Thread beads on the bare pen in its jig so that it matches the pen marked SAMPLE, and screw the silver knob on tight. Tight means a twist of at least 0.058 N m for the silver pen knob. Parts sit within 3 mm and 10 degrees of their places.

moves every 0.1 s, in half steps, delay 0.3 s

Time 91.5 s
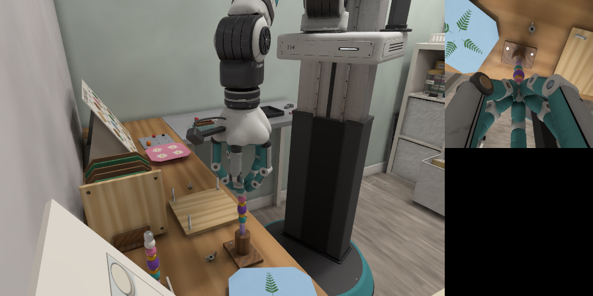C523 R508570366500600500519500598015t500484645i515495646m509512646r491512646l486495646e544440433

R499496504500400500500r499501500
R502498502500400500500
R502498502500400500500
R499498504500400500500
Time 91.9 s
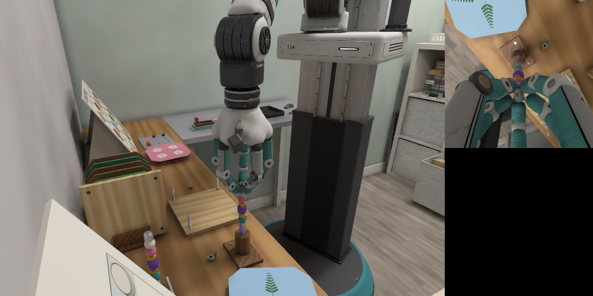C523 R507570366500600500446500584018t500483646i516495646m510514646r490514647l484495646e544440433

R499498504500400500500
R500498502500398500500
R502496502500398500500
R501498504500400500500
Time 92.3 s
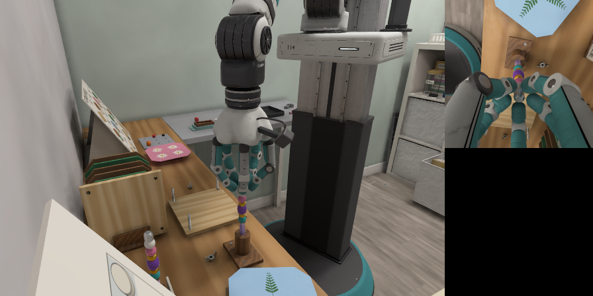C523 R508570366500600500402500522019t500482646i517495646m510514647r489514646l484495646e544440433

R499498504500400500500
R500498502500400500500
R500496502500400500500
R500498502500400500500
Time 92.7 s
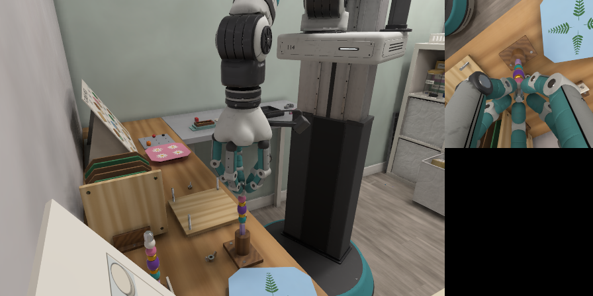C523 R508570366500600500415500447019t500482646i517495646m510514647r489514646l484495646e545439433

R499498504500400500500
R501498504500400500500
R502496502500400500500
R500496502500400500500
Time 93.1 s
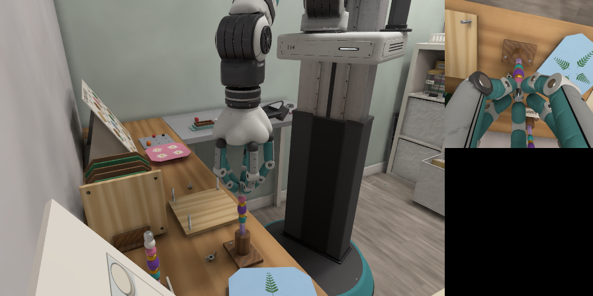C523 R508570365500600500477500403019t500482646i517495646m510514647r489514646l484495646e544439433

R500498502500398500500
R499498504500398500500
R501498504500400500500
R501498504500400500500
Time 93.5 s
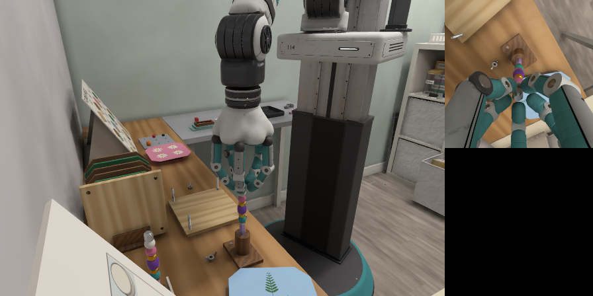C523 R508570365500600500552500414019t500482646i517495646m510514647r489514646l484495646e544439433

R502498502500400500500
R500498502500400500500
R500498502500400500500
R499496504500400500500
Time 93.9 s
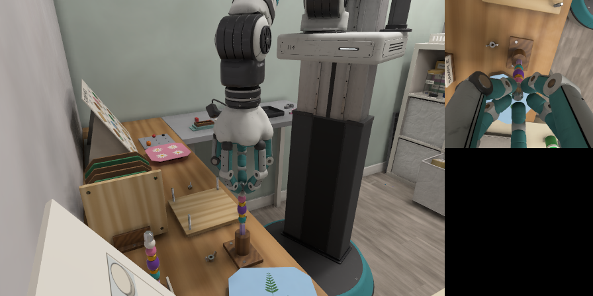C523 R508570366500600500597500476019t500482646i517495646m510514647r489514646l484495646e544439433

R499496504498400500500
R500498502498416500500
R500498502500454500500
hold
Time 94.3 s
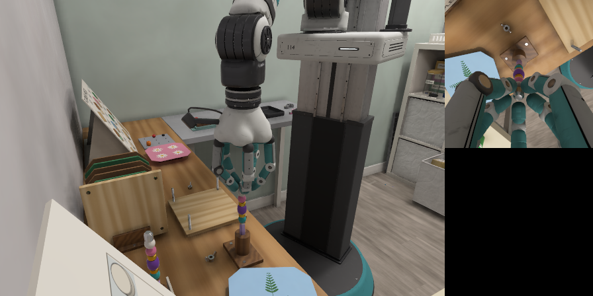C523 R508570366500600501586500550019t500482646i517495646m510514647r489514646l484495646e545440433

hold
Rt500501500i499500500m500499500r501500500l501500500
Rt500504500i496501500m497496500r503497500l504501500
R499498504500502500500t500505500i495501500r503496500l505501500
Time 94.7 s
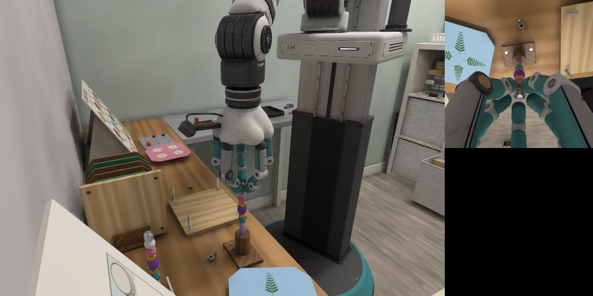C523 R508570365500600500560500580019t500482646i517495646m510514647r489514646l484495646e545440433

R499498504500510500500t500505500i495502500m497496500r503496500l505502500
R501498504498546500500t500501500i498501499m499498499r501499499l502501499
R502498502498584500500t500503498i494502497m496494497r503495497l506502497
R500498502500598500500i494502496m496494495l506501496
R500498502500600500500t500503498i495502497m495495496
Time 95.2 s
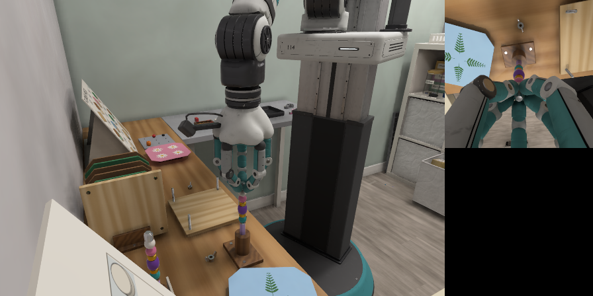C523 R508570366500600501563500578012t500487647i513496647m508511647r492512647l487496647e545440433

R500498502500602500500
R500496502500602500500m496497498
R499496504500600500500
R499496504500600500500
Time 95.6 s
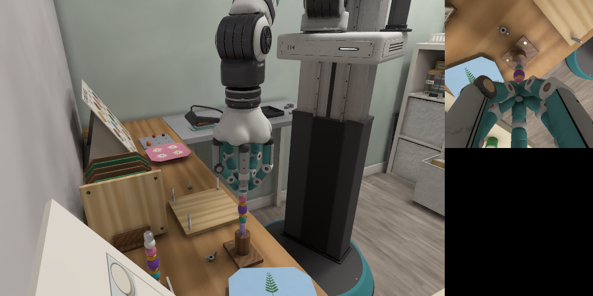C523 R508570366500600500598500519009t500487646i512496646m508510646r493510646l488496646e545439433

R500498502500600500500
R500498502500600500500
R502496502500600500500
R499498504500602500500m495497497l505500497
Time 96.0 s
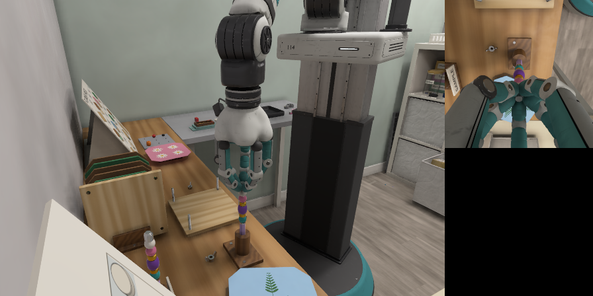C523 R508570366500600500583500444009t500487646i512496646m508510646r493510646l488496646e545439433

R499498504500602500500
R500498502500600500500
R500498502498600500500
R499498504498600500500
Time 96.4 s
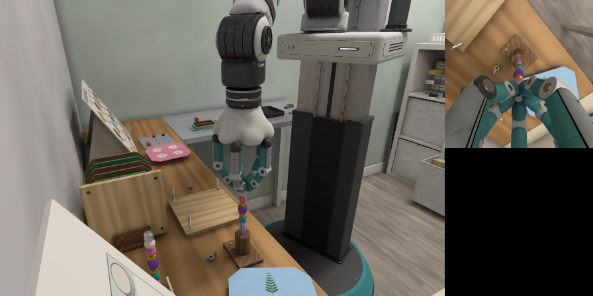C523 R508570366500600500520500402009t500487646i512496646m508510646r493510646l488496646e545439433

R499496504500600500500
R500498502500602500500
R502498502500602500500
R501498504500600500500
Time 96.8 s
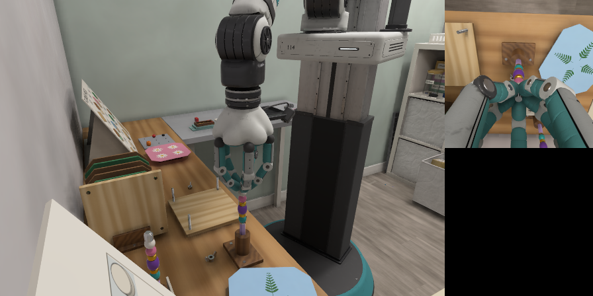C523 R508570366500600500446500416009t500487646i512496646m507510646r492510646l488496646e544439433

R499498504500600500500t500503498i496503498r502497498l506499498
R500498502498600500500
R500498502498600500500
R499498504500600500500
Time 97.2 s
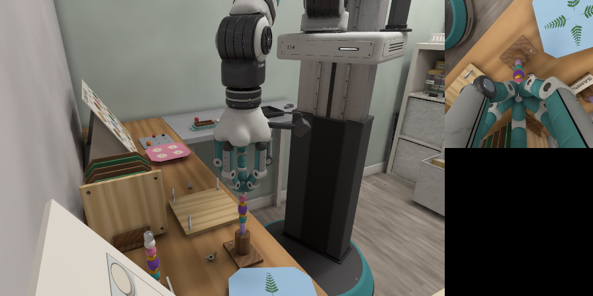C523 R508570366500600500402500479009t500487646i512496646m507510646r492510646l488496646e545440433

R500498502500602500500
R500498502500602500500i496502497l505501497
R500498502500600500500
R499498504500600500500
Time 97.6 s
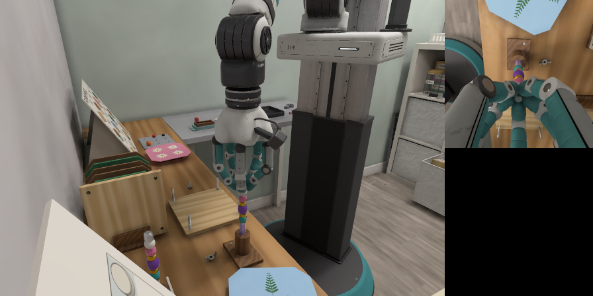C523 R508570366500600500415500553009t500487646i512496646m507510646r492510646l488495646e544439433

R501498504500600500500
R502498502500600502500
R500498502500584502500
R500496502498546500500
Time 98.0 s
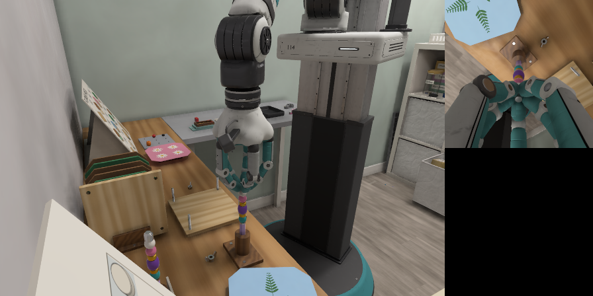C523 R508570366500600500477500597009t500487645i512496646m507510646r492510646l488495646e544440433

hold
Ri496501498m497496498l505502498
hold
hold
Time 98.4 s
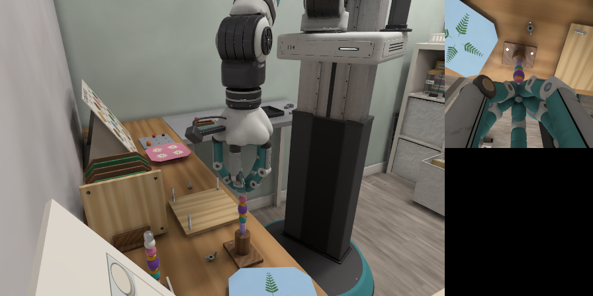C523 R508570366500600500535500594009t500487645i512496646m507510646r492510646l488495646e545439433

hold
Rl504501497
Rt500501499i499501499m499499499r501499499l502501499
R499498504500498500500t500499500i501500500m500501500r499500500l499500500
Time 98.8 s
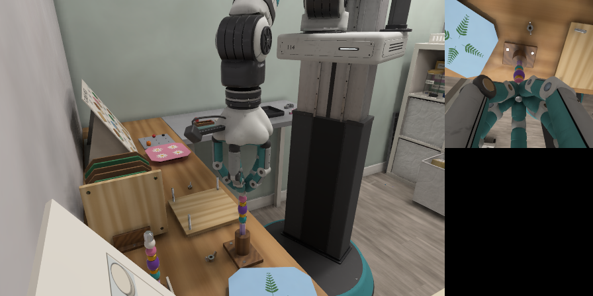C523 R508570366500600500535500594009t500487645i512496646m507510646r492510646l488496646e545439433

Rr499501500
Rt500499500i501500500m500501500
R500498502500492500500t500499500m501501500r499501500l499499500
R502498502500454500500t500498500i502499500m501501500r499502500l498499500
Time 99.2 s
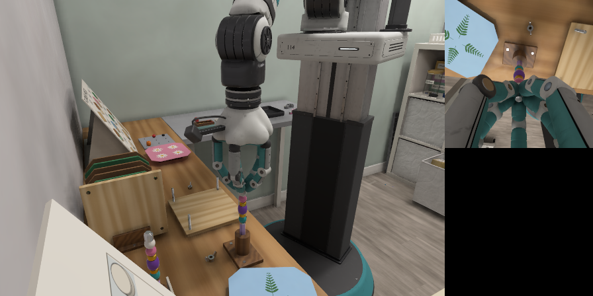C523 R508570366500600500535500594010t500487645i512496646m508511647r492511646l488496646e545439433

R501498504500416500500t500499500m501501500r499501500
R499498504500402500500t500499500m501502500l498499500
R499498504500400500500t500499500i502500500m502502500r499501500l498500500
R499498504500400500500t500498501r499501501
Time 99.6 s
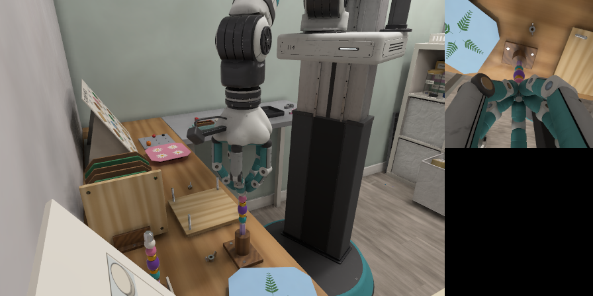C523 R508570365500600500520500598013t500485646i514495646m508512647r491512646l486495646e545439433

R500498502500400500500i501500501m501501500
R500498502500400500500i501500501
R501498504500398500500
R501496504500398500500
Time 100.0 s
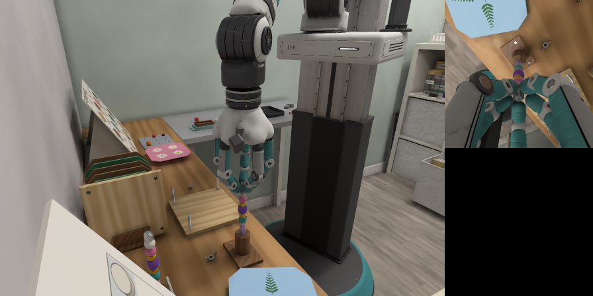C523 R508570366500600500446500584017t500484646i516495646m510514647r490513646l484495646e545439433

R500496502500400500500
R500498502500400500500
R499498504500400500500
R499498504500400500500
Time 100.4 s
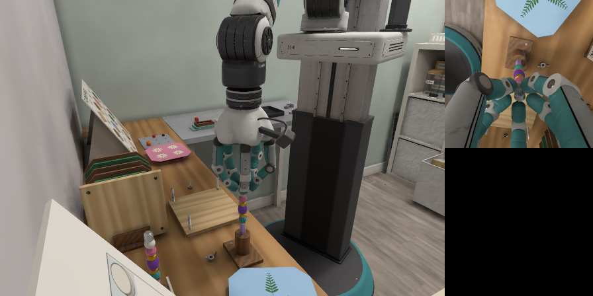C523 R508570366500600500402500522018t500483646i516495647m510514647r490514647l484495646e545439433

R500498502500400500500
R500498502500400500500
R500498502500398500500
R499498504500398500500
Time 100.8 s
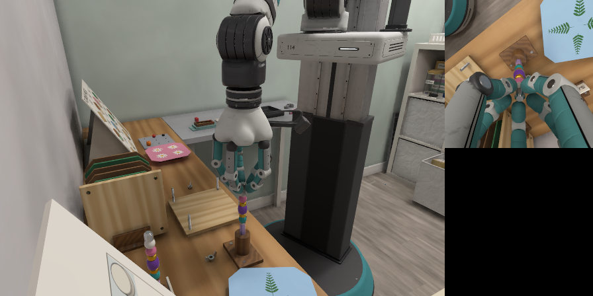C523 R508570366499600500415499447018t500483646i516495647m510514647r490514647l484495646e545439433

R501498504500400500500
R501498504500400500500
R500498502500400500500
R500498502500400500500
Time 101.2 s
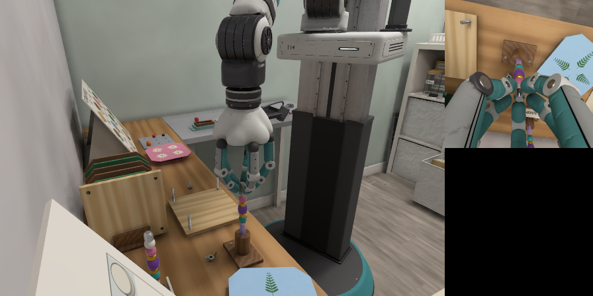C523 R508570366500600500477500403018t500483646i516495647m510514647r490514647l484495646e545439433

R500496502500398500500
R499496504500398500500
R501498504500400500500
R501498504500400500500
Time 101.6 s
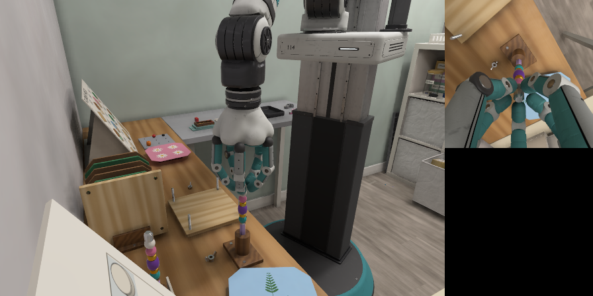C523 R508570366500600500552500414018t500483646i516495647m510514647r490514647l484495646e544439433

R500498502500400502500
R500498502500400502500
R501498504500400500500
R499498504500398500500
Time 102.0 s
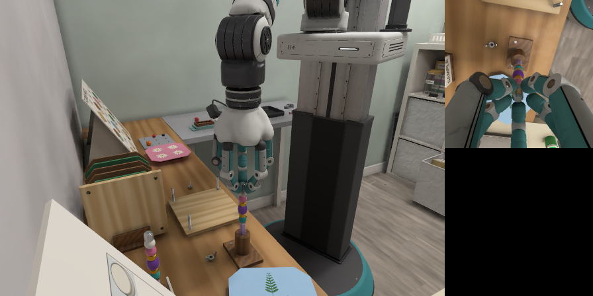C523 R508570366500600500597500476018t500483646i516495647m510514647r490514647l484495646e544439433

R499498504500398500500
R500498502500416500500
R500498502500456500500
hold
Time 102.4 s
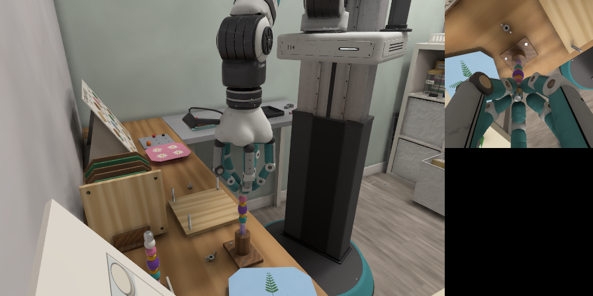C523 R508570366500600500586500551018t500483646i516495647m510514647r490514647l484495646e545439433

hold
Rt500501500i499500500m499499500r501499500l501500500
Rt500504500i495501500m497496500r503496500l504501500
Rt500505500i495502500
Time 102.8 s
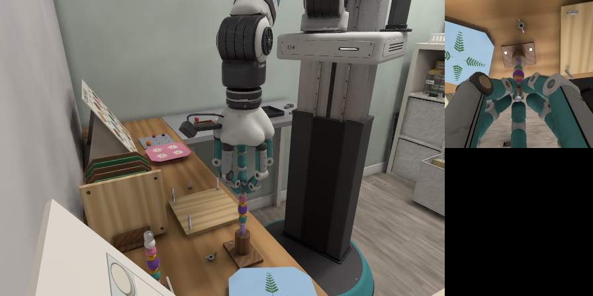C523 R508570366500600500560500580018t500483646i516495647m510514647r490514647l484495646e545439433

R499496504500510500500t500505500i495502500m497496500r503496500l505502500
R499496504500546500500t500503499i496502498m497497498r503496498l504502498
R502498502498584500500t500504497i494502496m496495496r505494495l506502496
R502498502498598500500
R500498502500600500500r504495496l505501497
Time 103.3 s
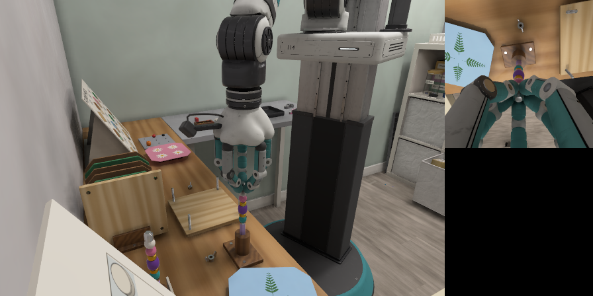C523 R508570366500600500563500578011t500487647i513496647m508511647r492511647l487495647e545439433

R500496502500602500500r503495497
R500496502500600500500
R499496504500600500500
R499496504500602500500
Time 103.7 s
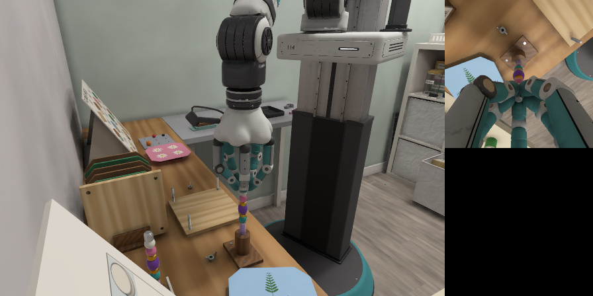C523 R508570366500600500598500519009t500487646i512496646m508510646r493510646l488496646e545439433

R500496502498600500500
R500496502498600500500
R499496504500600500500
R500498502500600500500
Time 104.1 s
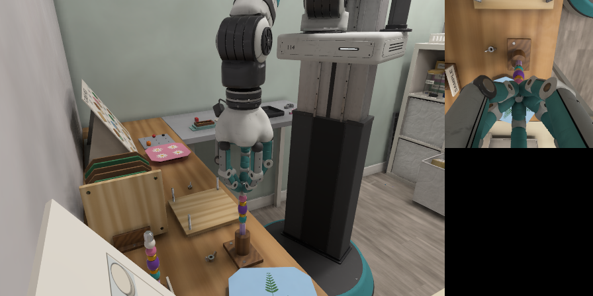C523 R508570366500600500583500444009t500487646i512496646m507510646r493510646l488496646e545439433

R500498502500602500500
R501496504500602500500
R501498504500600500500
R500498502498600500500
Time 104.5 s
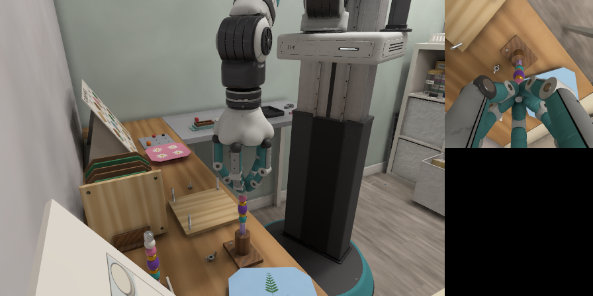C523 R508570366500600500521500402009t500487646i512496646m507510646r493510646l488496646e545439433

R500496502498600500500
R499498504500600500500
R500498502500600500500
R500498502500602500500
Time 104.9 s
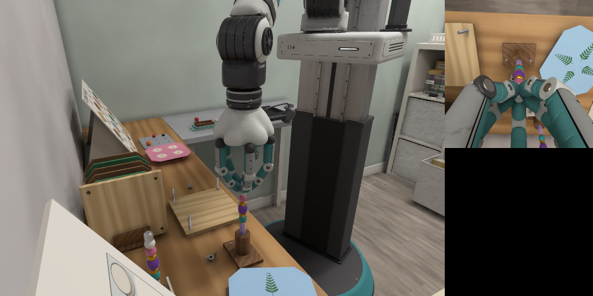C523 R508570366500600500446500416009t500487646i512496646m507510646r493510646l488496646e545439433

R499498504498602500500
R499498504498600500500
R499498504500600500500
R502498502500600500500
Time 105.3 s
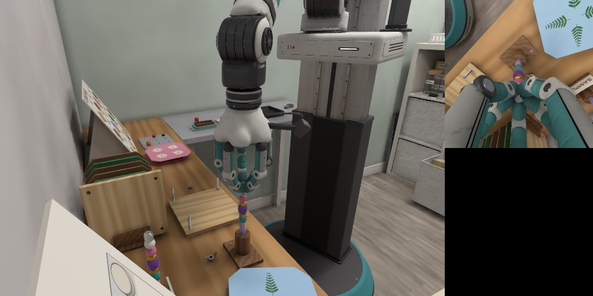C523 R508570366500600500402500478009t500487646i512496646m507510646r492510646l488496646e545440433

R502498502500600500500
R499498504498600500500
R499498504498600500500
R500498502500602500500
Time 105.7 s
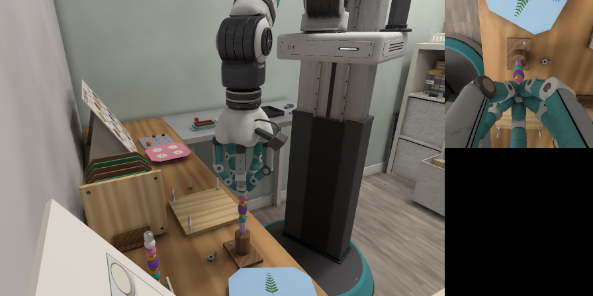C523 R508570366500600500415500553009t500487646i512496646m507510646r492510646l488496646e545440433

R500498502500602500500
R502498502500600500500
R501498504500584500500
R500498502500544500500m498496498r502495497
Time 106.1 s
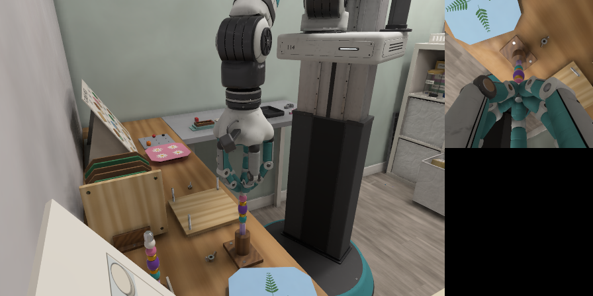C523 R508570366500600500477500597009t500487646i512496646m507510646r492510646l488496646e544440433

R500496502500512500500
hold
hold
Rt500502499i497501498m498498498r502497498l503501498
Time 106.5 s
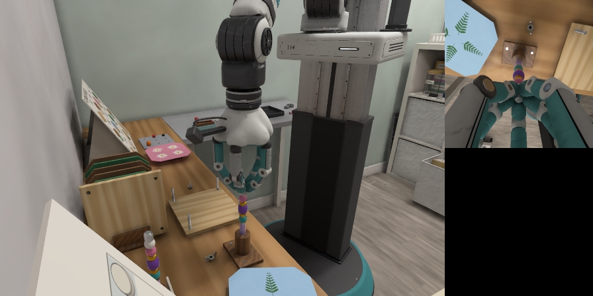C523 R508570366500600500534500594009t500487646i512496646m507510646r492510646l488496646e544440433

Rt500501500i499500500m500499500r500499500l501500500
R499498504498498500500t500499500i501500500m500501500r500501500l499500500
Rm501501500r499501500
Rt500499500i501500500l499500500
R500498502500492500500t500499500i501499500m501501500r499501500l499499500
R500498502500456500500t500498500i502499500m501501500r499501500l498499500
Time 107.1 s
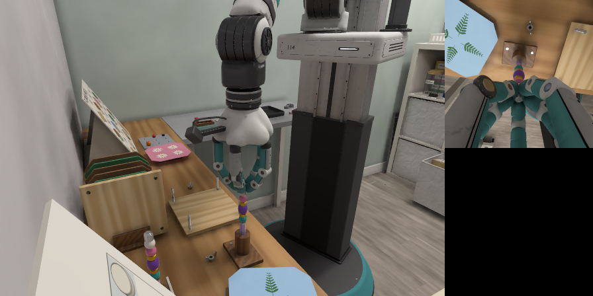C523 R508570366500600500534500594011t500487646i513496647m508511646r492511647l487495646e545439433

R500498502500416500500m501502500r499502500
R502498502500402500500t500498500i502499500m501502500r499502500l498500500
R501496504500400500500i502500500
R499496504500398500500
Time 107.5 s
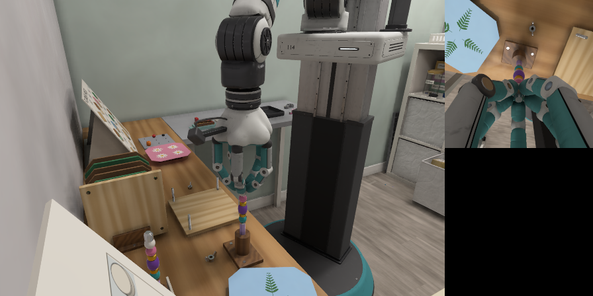C523 R508570366500600500519500598014t500485646i514495646m509512646r491512646l486495646e544439433

R499498504500400500500i501500500
R499498504500400500500l499500500
R500498502500398500500
R500498502498400500500t500499500
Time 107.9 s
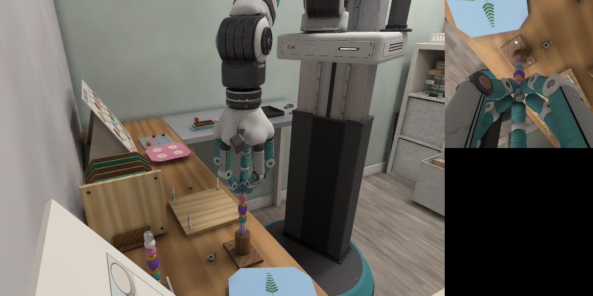C523 R508570366500600500445500584017t500483646i516495646m510513646r490513646l484495646e545439433

R500498502498400500500
R499496504500400500500
R499496504500400500500
R500498502500398500500
